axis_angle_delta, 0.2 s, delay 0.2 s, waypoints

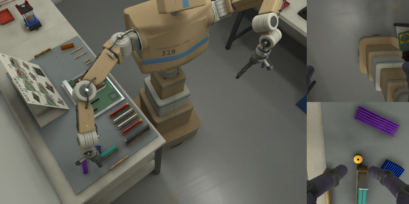R 368 -606 75, 0 1 -100, -98 -20 0, 30, tips 0 -24 146, 0 23 147. L 369 254 360, 0 0 -100, 0 -100 0, 126, tips 0 75 146, 0 -74 147. Base. Camera 813 -481 1388, -42 20 -88, 43 90 0

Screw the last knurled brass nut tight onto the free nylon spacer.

right position: 0.0 0.0 -0.3; rotation: 0.04 0.38 -0.93 0.2; gripper: 2.9; thumb: 0.0 0.1 0.0; index: 0.0 0.0 0.0
left position: 0.1 0.1 0.0; rotation: -0.84 -0.54 0.05 0.1
base: 0.1 0.0 0.1
